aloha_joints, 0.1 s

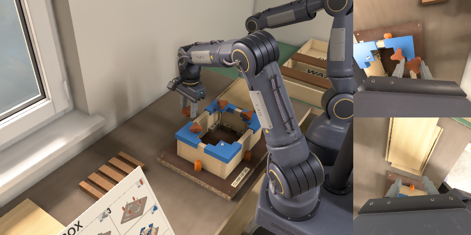R joints -23 19 -32 99 -11 63 63, 443 -280 193, 0 0 -100, -91 -42 0, 59. L joints -33 38 -17 85 -10 65 100, 499 76 183, 1 0 -100, 98 -22 1, 39. Torso joints 465. Base. Camera -67 907 908, 48 -64 -60, -80 -60 1
[-0.577, 0.655, -0.300, 1.480, -0.169, 1.140, 1.753, 0.35, -0.400, 0.334, -0.550, 1.721, -0.194, 1.094, 1.101, 0.54, 0.465, 0.000, 0.000, 0.000]

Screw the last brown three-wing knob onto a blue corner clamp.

[-0.615, 0.537, -0.278, 1.656, -0.212, 1.104, 1.815, 0.23, -0.400, 0.335, -0.550, 1.721, -0.194, 1.092, 1.101, 0.54, 0.465, 0.000, 0.000, 0.000]
